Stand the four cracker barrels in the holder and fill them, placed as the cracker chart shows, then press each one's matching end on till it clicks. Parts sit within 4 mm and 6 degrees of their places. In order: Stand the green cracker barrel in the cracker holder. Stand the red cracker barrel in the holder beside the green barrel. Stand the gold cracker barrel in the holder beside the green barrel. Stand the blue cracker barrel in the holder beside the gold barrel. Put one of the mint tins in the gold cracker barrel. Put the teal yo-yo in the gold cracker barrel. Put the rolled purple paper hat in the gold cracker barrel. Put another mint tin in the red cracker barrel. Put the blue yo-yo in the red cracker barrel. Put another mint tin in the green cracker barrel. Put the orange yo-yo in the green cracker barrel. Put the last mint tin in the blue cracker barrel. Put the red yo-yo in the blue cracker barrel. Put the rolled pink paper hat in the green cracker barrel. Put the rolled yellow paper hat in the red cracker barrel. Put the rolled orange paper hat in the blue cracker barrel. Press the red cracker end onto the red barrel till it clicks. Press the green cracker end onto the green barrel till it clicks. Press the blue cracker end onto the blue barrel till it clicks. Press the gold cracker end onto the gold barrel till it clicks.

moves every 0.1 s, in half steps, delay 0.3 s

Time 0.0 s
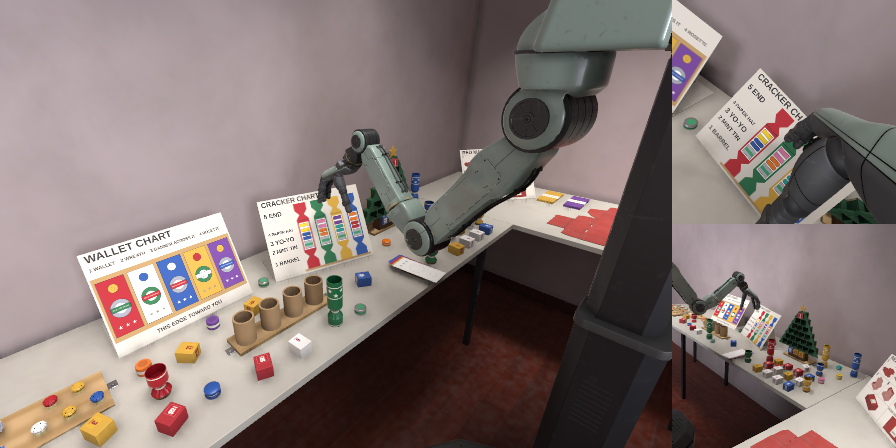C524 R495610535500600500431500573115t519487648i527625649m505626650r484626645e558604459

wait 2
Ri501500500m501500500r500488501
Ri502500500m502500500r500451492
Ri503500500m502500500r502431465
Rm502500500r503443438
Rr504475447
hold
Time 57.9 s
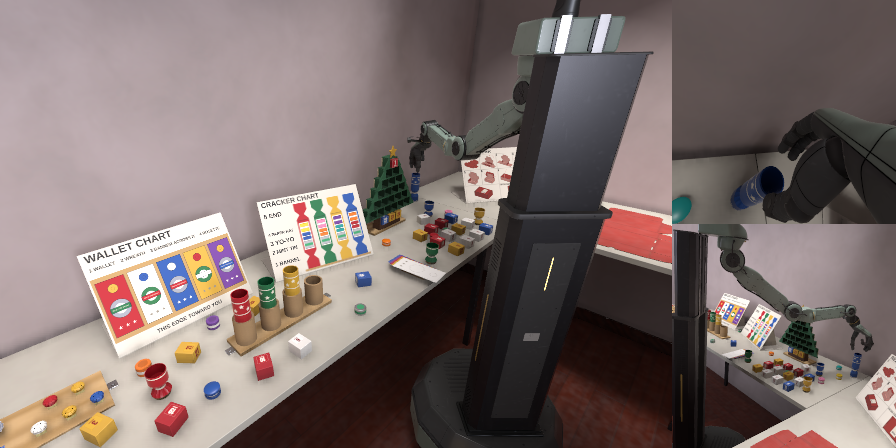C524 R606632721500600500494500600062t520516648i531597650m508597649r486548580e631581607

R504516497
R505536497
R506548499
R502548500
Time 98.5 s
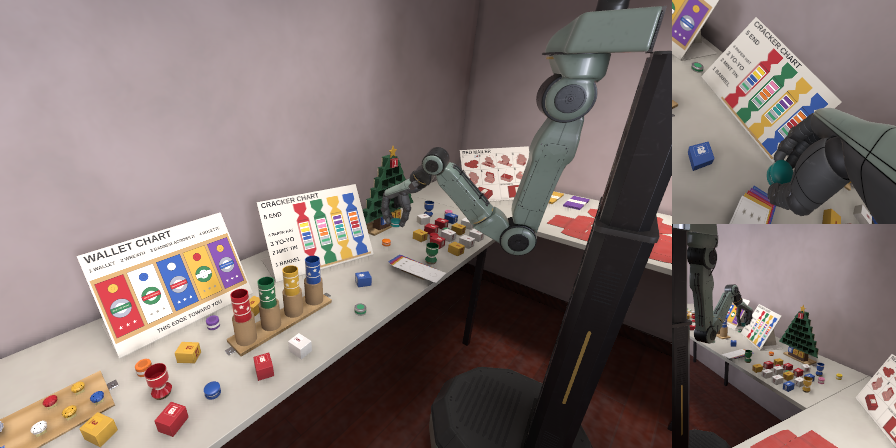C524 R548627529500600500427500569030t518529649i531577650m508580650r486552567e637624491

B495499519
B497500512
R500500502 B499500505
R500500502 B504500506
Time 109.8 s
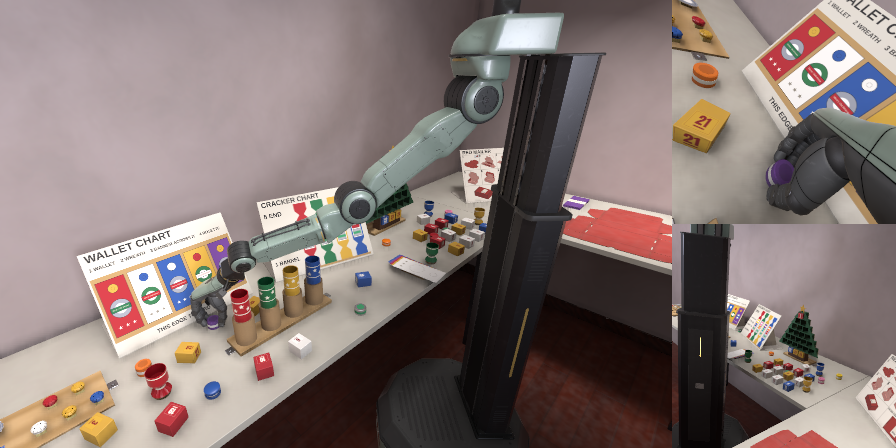C524 R401675460500600500404500528032t519527649i531578650m508578650r486548579e510586474

R500488500i499494499m500497499r500500496
R500466500r500500497
R502444502i499493498r500500497
R507428503t502510498m500496498r500501497
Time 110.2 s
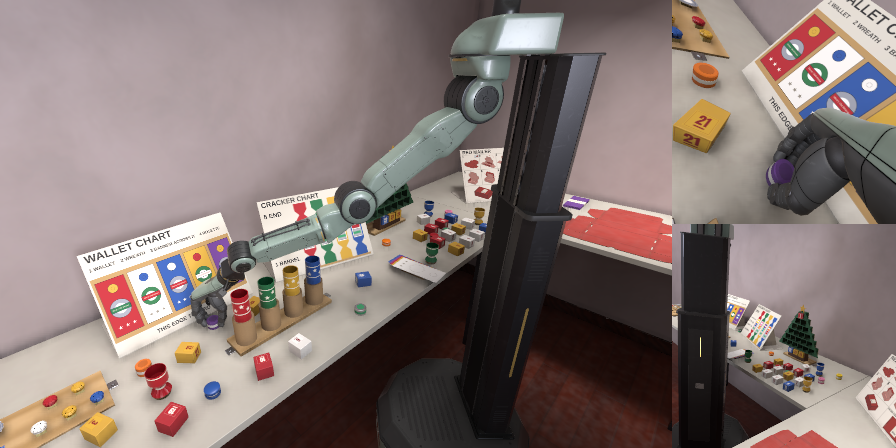C524 R401674460500600500404500528030t519529649i531577651m508579650r486548576e511587474

R509420502t502511498i499492498r500501497
R515414503t502512497m500496498r500501497
R521412504m500496499r500501497
R532414508
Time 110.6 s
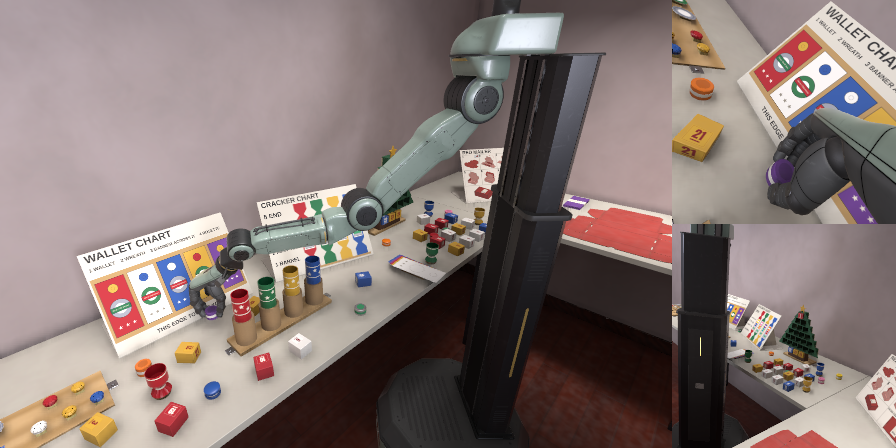C524 R402661461500600500404500528030t519529649i531577650m508579650r486549572e517594475

R543416510t502512498r500502498
R553422512
R566430515
R579440519
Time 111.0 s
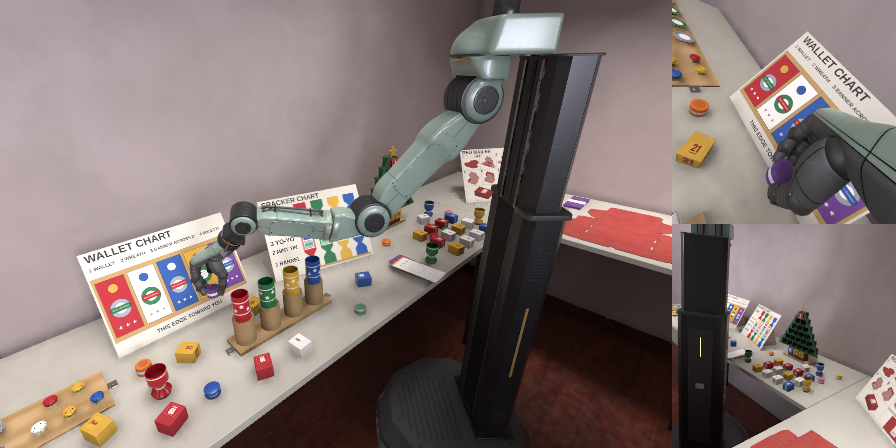C524 R408642462499600500404499528029t519529648i532577651m508579650r486550568e523600477

R590452521500502498500
R596466522
R600478523
R602490522501500496500
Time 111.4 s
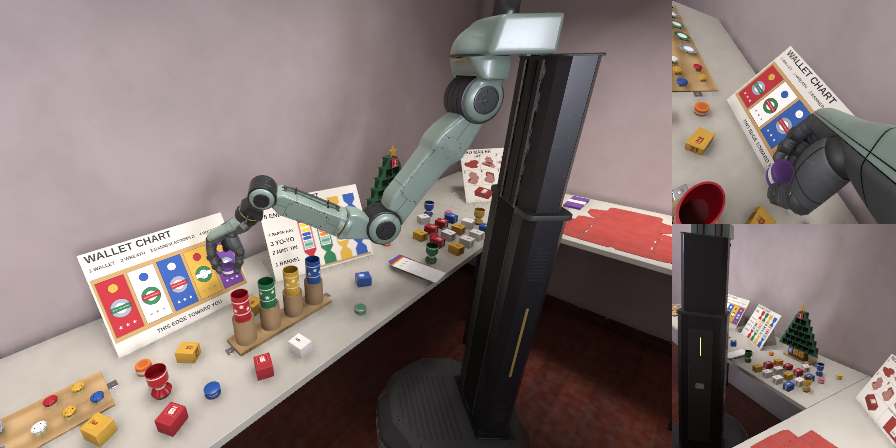C524 R424627465499600500404499528029t519529649i532577651m508579650r486552567e533608479

R600500521
R592510520
R577522517
R555530511
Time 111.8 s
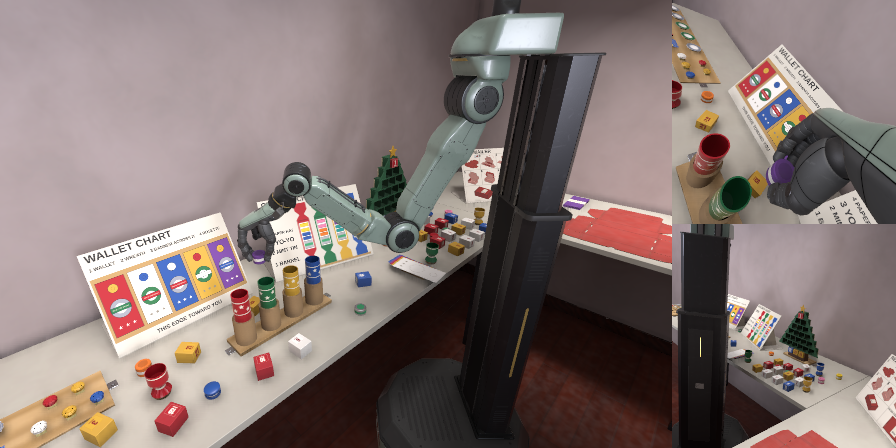C524 R446623470498600500404499529029t519529649i532577651m508579650r486552567e549616482

R527534505
R508530500
R500516500
hold
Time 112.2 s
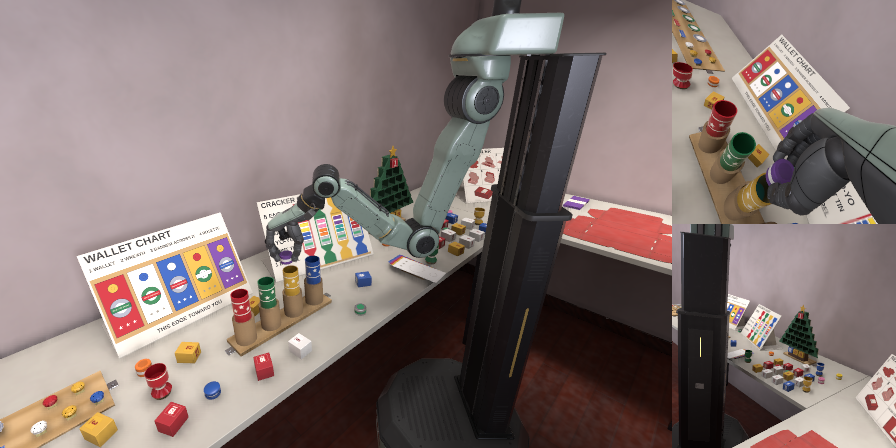C524 R461627473499600500404499529029t519529649i532577651m508579650r486552567e561620485

hold
hold
R500506500
R498514500t503512498i498492498
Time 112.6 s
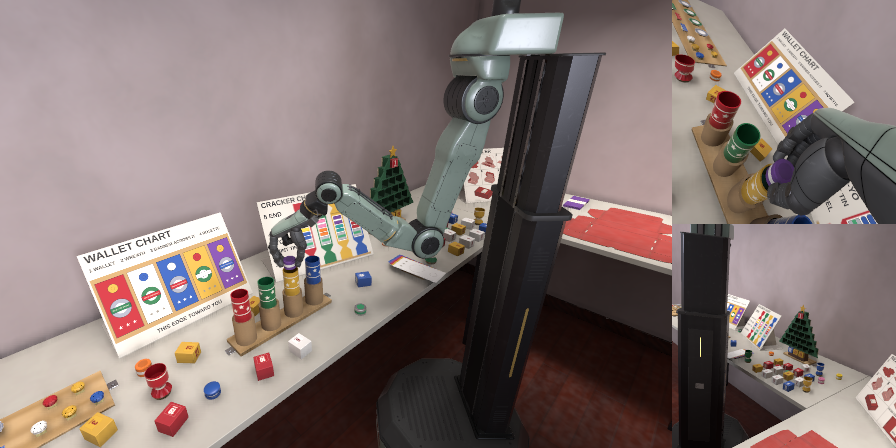C524 R462631473500600500404500529029t519529649i532577651m508579650r486552567e562621485

R498518500
R500516500
R502510500
hold
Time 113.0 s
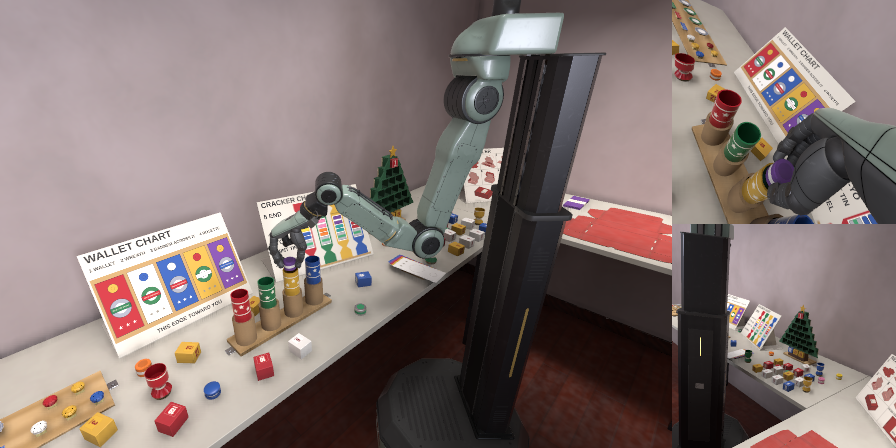C524 R461632473500600500404500529029t520529649i531577651m508579650r486552567e563621485

hold
hold
Rt501506499i499496499m500498499
Rt499500500i500499500m500500501
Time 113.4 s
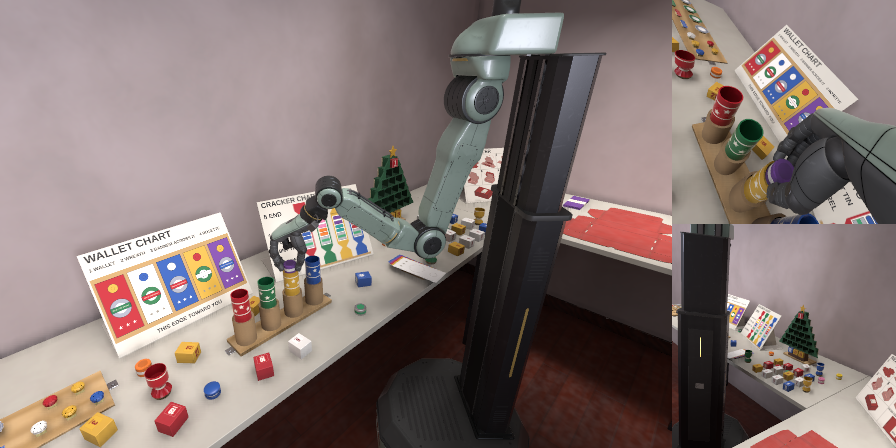C524 R462634473500600500404500529029t520529649i531577651m508579650r486552567e564621485

Rt500499500i500501500m500501500
hold
Rt501500500i500501500m500502500
Rt500499500i500501500m500502500
Rt500496499i500506499m500506500r500500501
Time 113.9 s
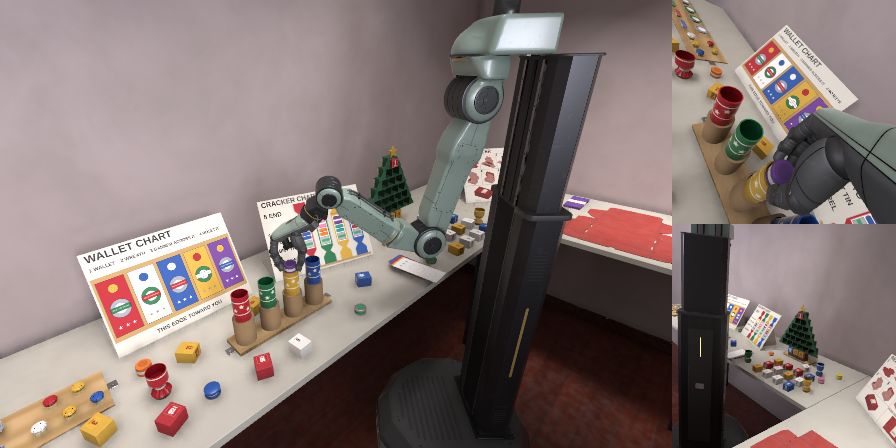C524 R462634473500600500404500529033t520527649i531578651m508580650r486552567e564621485

Rt500493499i499511499m500511500r500498505
Rt500493499i499511499m500513500r500499506
Rt500497500m500508500r500499506
Rt500501500i500502500m500501500r500499506
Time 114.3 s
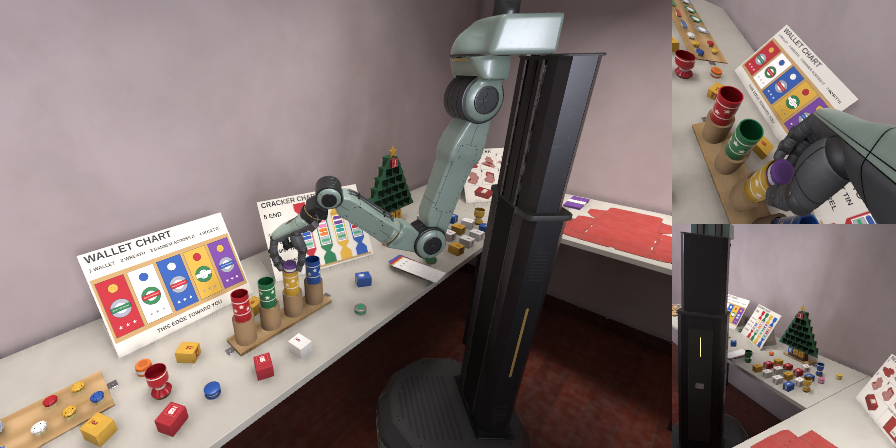C524 R462634473500600500404500529039t520525649i531582650m508584649r486552568e564621485

Rm500497500r500498505
Rr500498504
hold
R500488502
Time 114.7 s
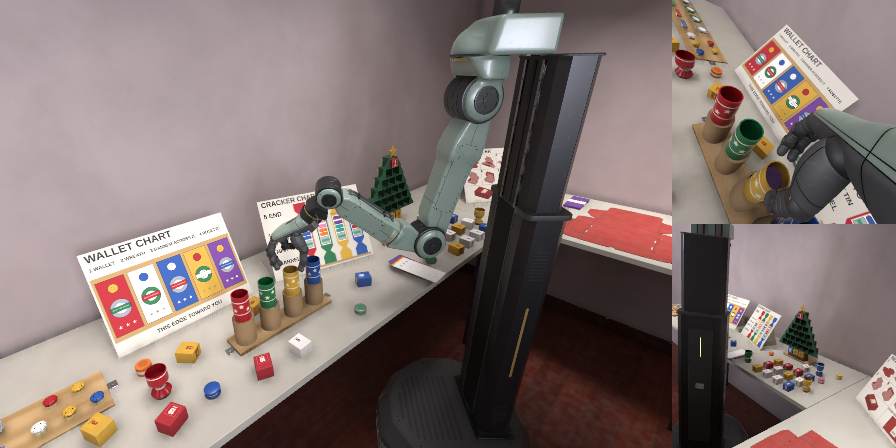C524 R462634473500600500404500529052t520521648i531591650m508593649r486550576e564621485

R501468506500502500500
R503458524502506500500
R506462550504510497500
R498476570505514497500
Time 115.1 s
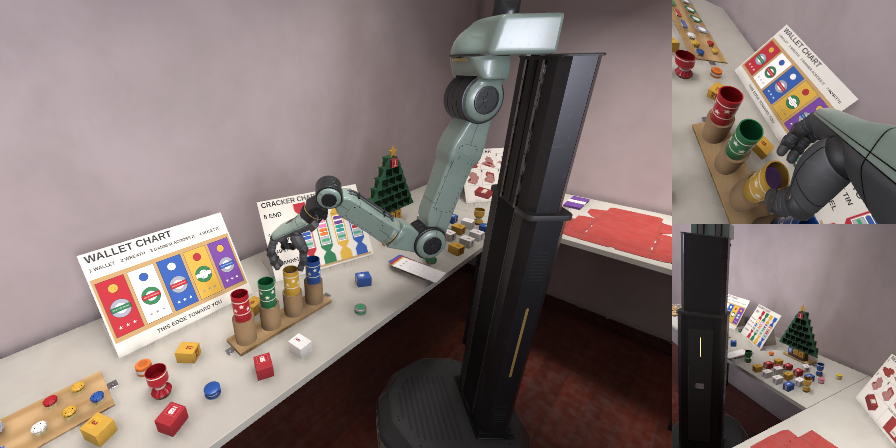C524 R462632473500600500404500529050t520521648i531591650m508591649r486548579e562621485

R478494582507516496500
R455512580507516496500
R434524570505516497500
R427536562505512497500
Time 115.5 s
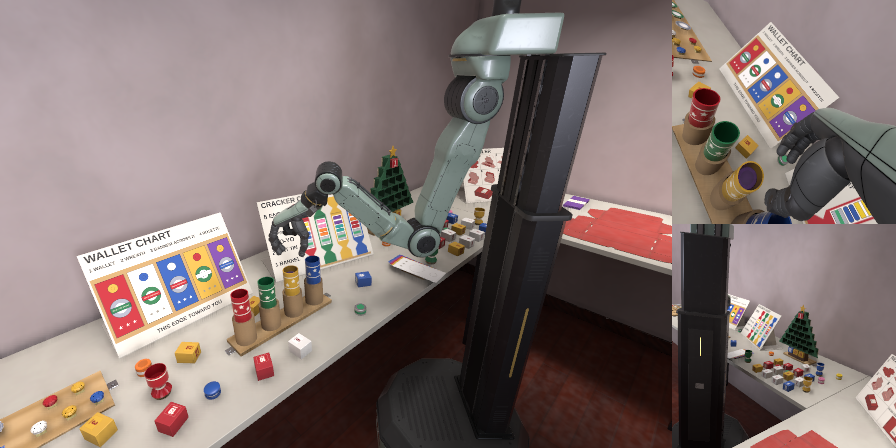C524 R462626485501600503407500537050t520521648i531591650m508591649r486548579e558620487

R423544556506510499500
R429552551504508501500
R434562546504508501500
R442574538505506503500
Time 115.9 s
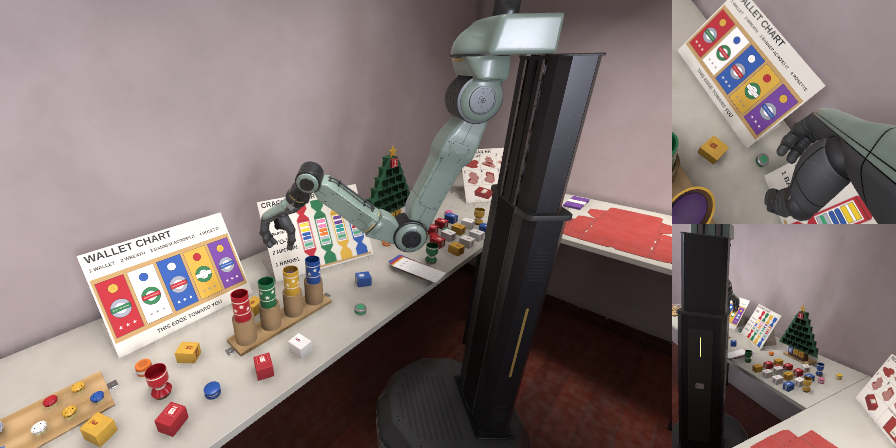C524 R448632501505600506411502546050t520521648i531591650m508591649r486548579e547616490

R453584532503504504500
R467584521
R480578514500502502500
R489566508
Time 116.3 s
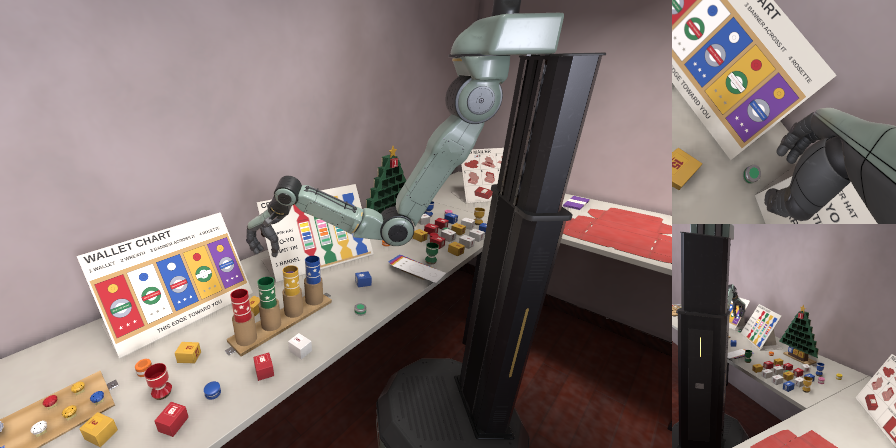C524 R434646511507599508414501551050t520522648i531591650m508591649r486548579e541613493

R494554501
R498536498503500504500
R500516498
hold
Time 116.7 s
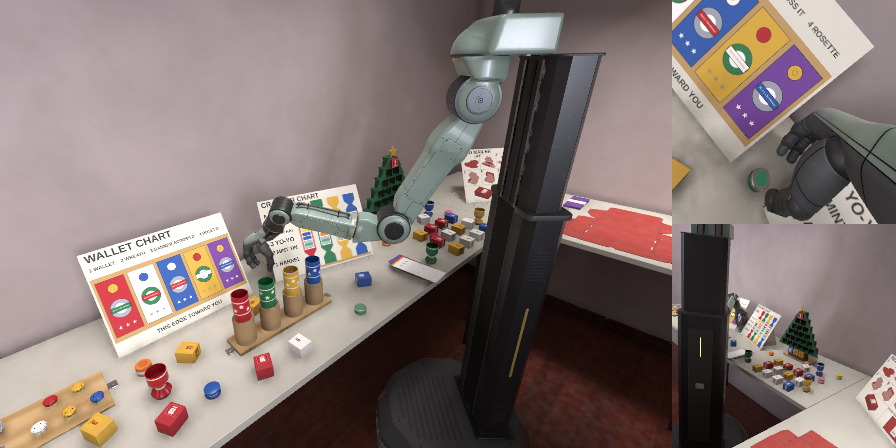C524 R430662514507599508415502552050t520522648i531591650m508591649r486548579e540612493

hold
R502520498498500500500
R500542498
R500544500
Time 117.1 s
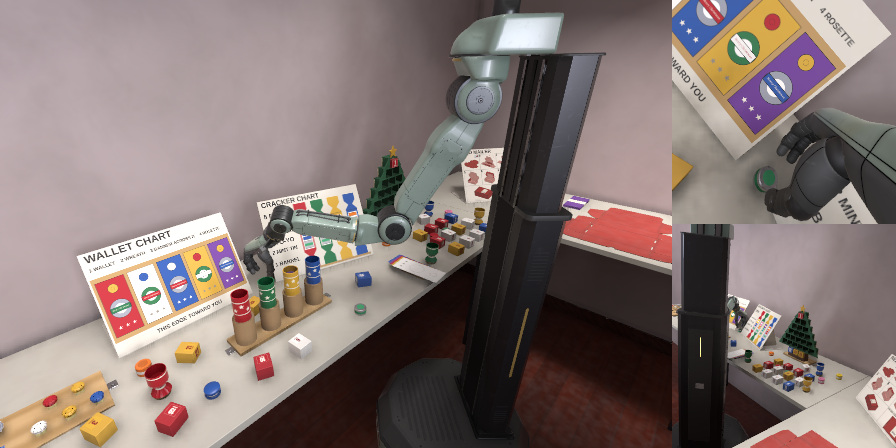C524 R430665514506599509415500553050t520522648i531591650m508591649r486548579e541613493

R500534500
R502520500
hold
hold
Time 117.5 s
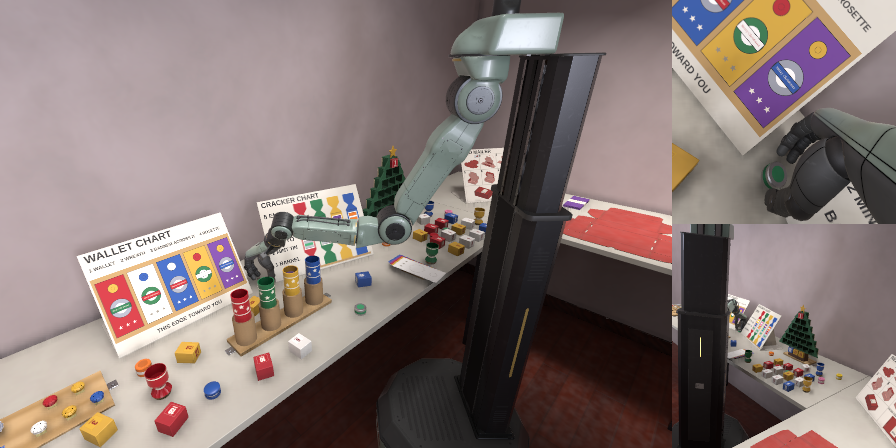C524 R430673514506599509415500553050t520522648i531591650m508591649r486548579e541613493

Rt500501500i500498500m500499500
Rt500504500i500495500m500496500
Ri500495500
Rt500504500i500495500m500496500
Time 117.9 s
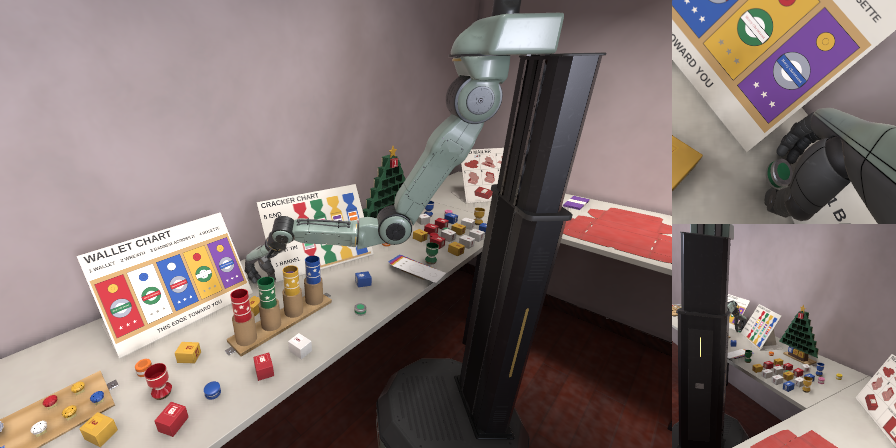C524 R430675514506599509415500553049t520522648i531590650m508590649r486548579e541613493

Rt500503500i500495500m500496500
Rt499503500i500495500m500496500
Rt499503500i500495500m500496500
Rt500503500i500495500m500496500
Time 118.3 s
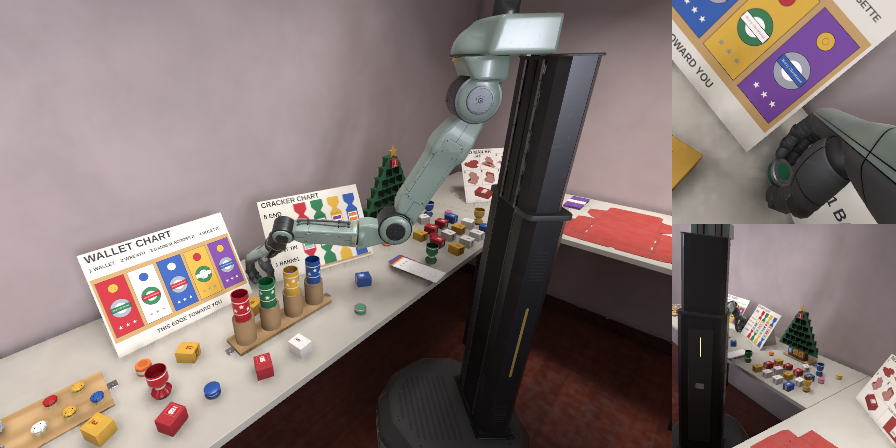C524 R430675514506599509415500553039t520526648i531584650m508585649r486548579e541613493

Rt500504500i500495500m500496500
Rt500499500i500500499m500496500
Rt500502500i500498499m499500500
Rt501506499i499497499m500499499r500501499
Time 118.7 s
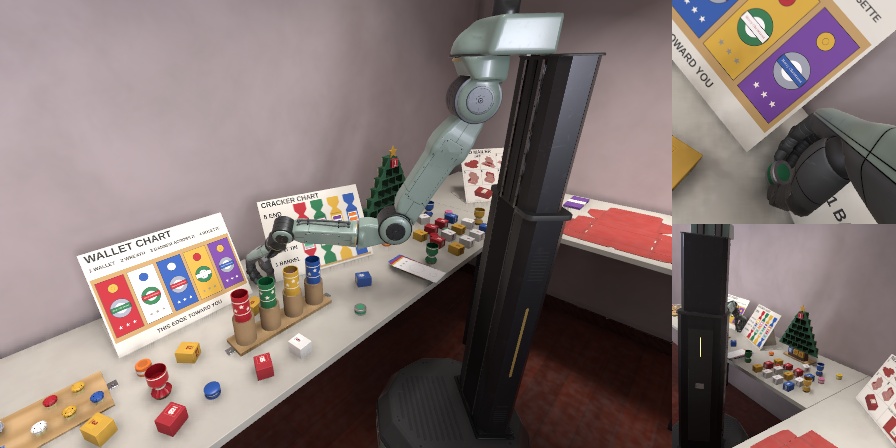C524 R430675514505599509415500553032t519528649i531579650m508580650r486548579e541613493

Rt501510498i499495499m500498499r500500496
Rt501508498i499496499
R500496500t501507499r500500496
R500476500i500495499r500500497
R500450498m500497499r500500497
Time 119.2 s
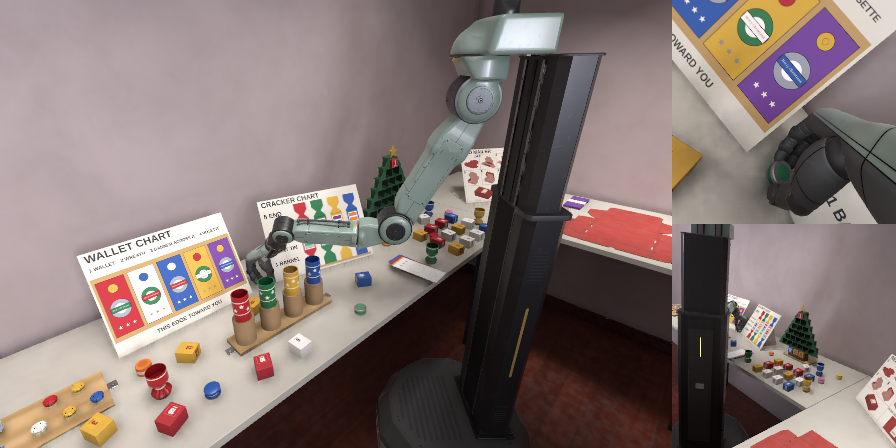C524 R430675514506599509415500553031t519529648i531578650m508580649r486548577e541613493

R505426495500498500500t500508499r500501497
R512412489500496500500t501509498r500501497
R522406479500494500500t501510498i499495499m500496499r500501497
R531406471500492498500r500501497
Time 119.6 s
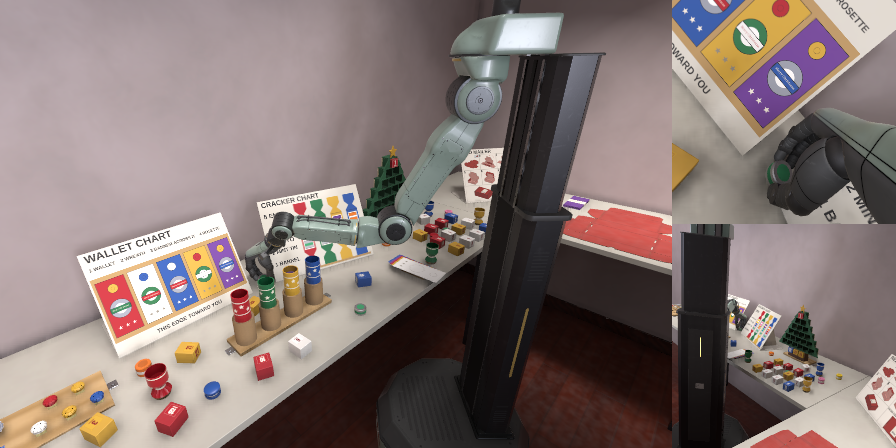C524 R430667513505599509415500552031t519529649i531578650m508580649r486548572e542613493

R539412462500490498500i499494499
R548420454500488498500r500502499
R557430448500486498500
R562438441500482498500
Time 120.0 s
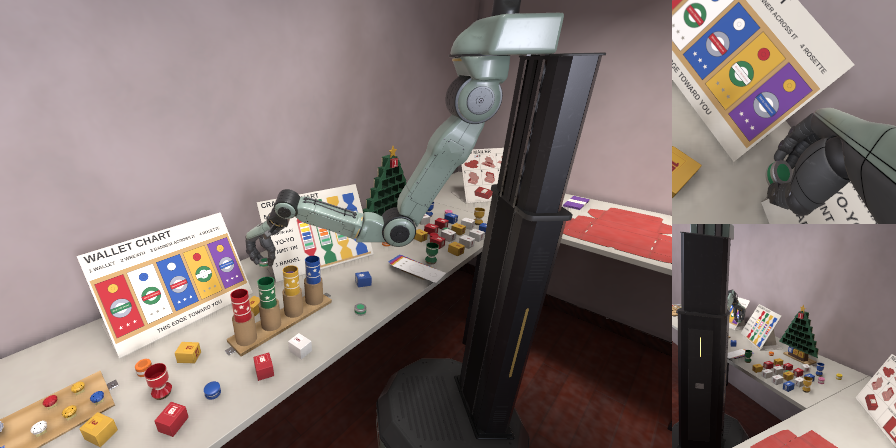C524 R436647508504600509412499548030t519530648i531578650m508580650r486550568e545615491

R562446435500478498500
R559452425499476496500
R542462414499472496500
R522470406500468498500
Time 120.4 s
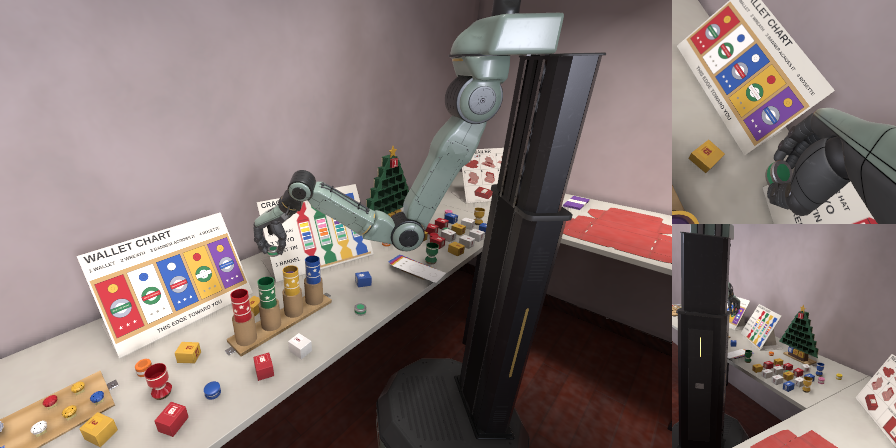C524 R448632496502600509407499537030t519530648i531578650m508580650r486552568e552618488

R491480404500468498500
R463490405500470498500
R443498409498474498500
R436502413498476500500
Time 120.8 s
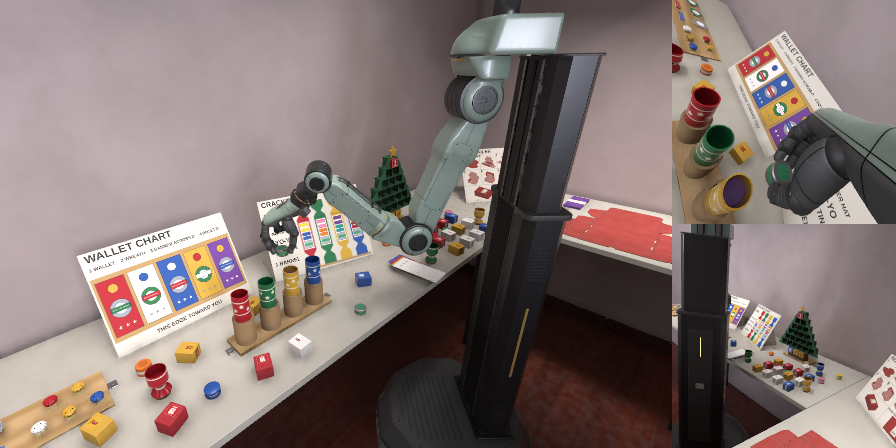C524 R455624477500599510401499516030t519530648i531578650m508580650r486552568e552617484

R435504417498480500500
R437508421498482500500
R448516433498484502500
R458522445498488502500
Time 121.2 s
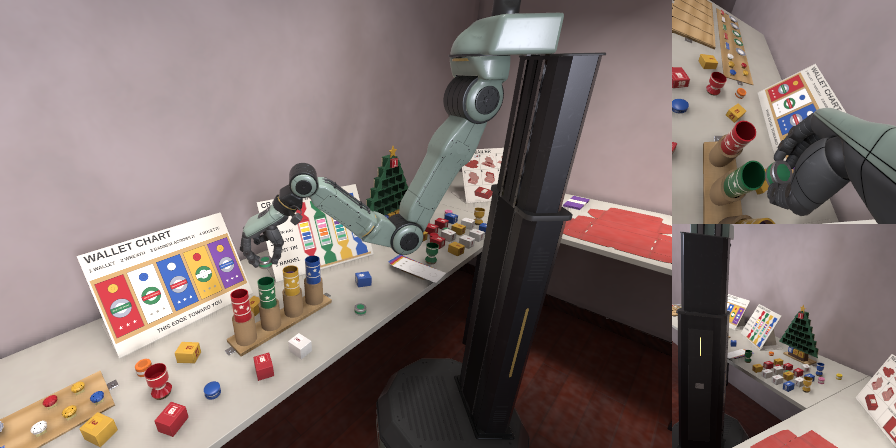C524 R443623458500599510400500497030t519530648i531578650m508580650r486552568e541612477

R473526467498492502500
R487528484
R497518495
hold
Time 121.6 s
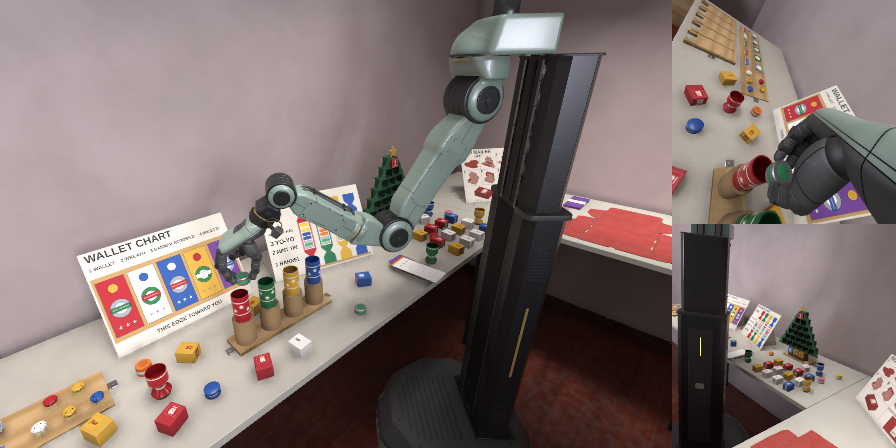C524 R432627444499599510401501486030t519530648i531578650m508580650r486552568e535607473

hold
hold
R498508500
R498516498502500500500
